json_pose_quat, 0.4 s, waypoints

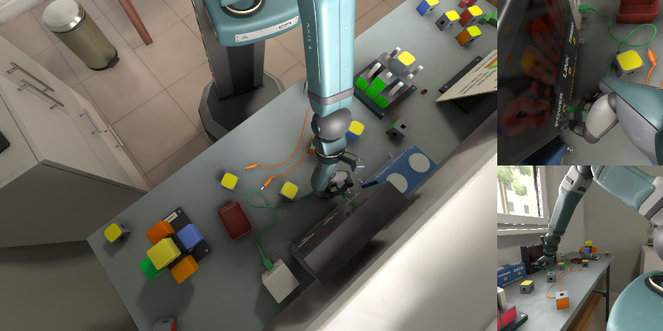R 686 61 30, 55 60 -58, 13 -75 -65, 1, tips 17 34 106, 19 56 108, 7 45 63. Camera 686 -197 639, -25 7 -97, 34 94 -2
{"arm": {"position": [0.686, 0.061, 0.030], "rotation": [0.351, -0.889, 0.040, -0.292], "gripper": 0.001, "thumb": [0.017, 0.034, 0.106], "index": [0.019, 0.056, 0.108], "middle": [0.007, 0.045, 0.063]}}

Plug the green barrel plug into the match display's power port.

{"arm": {"position": [0.691, 0.062, 0.030], "rotation": [0.350, -0.889, 0.040, -0.292], "gripper": 0.000, "thumb": [0.019, 0.044, 0.101], "index": [0.020, 0.047, 0.103]}}
